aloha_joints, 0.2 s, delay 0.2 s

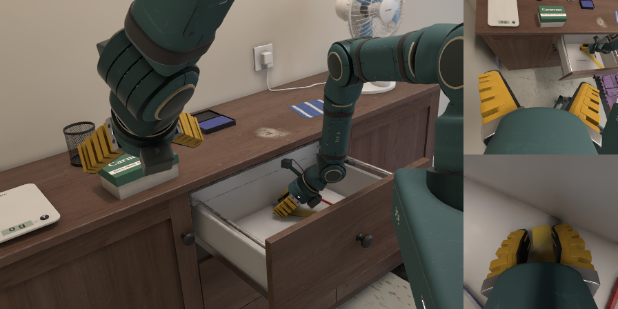R joints 63 78 -13 68 110 40 23, 397 -650 18, 70 -13 -71, -18 -98 0, 37. L joints -11 22 0 123 65 20 68, 519 10 499, 36 -65 -67, -86 -51 3, 87. Torso joints 94. Camera 308 532 734, 17 -89 -42, -99 -15 -8
[-0.184, 0.386, -0.004, 2.144, 1.135, 0.351, 1.192, 1.00, 1.097, 1.355, -0.219, 1.192, 1.926, 0.704, 0.409, 0.43, 0.094]

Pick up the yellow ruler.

[-0.185, 0.386, -0.004, 2.143, 1.134, 0.351, 1.192, 1.00, 1.098, 1.362, -0.219, 1.181, 1.923, 0.703, 0.414, 0.32, 0.094]
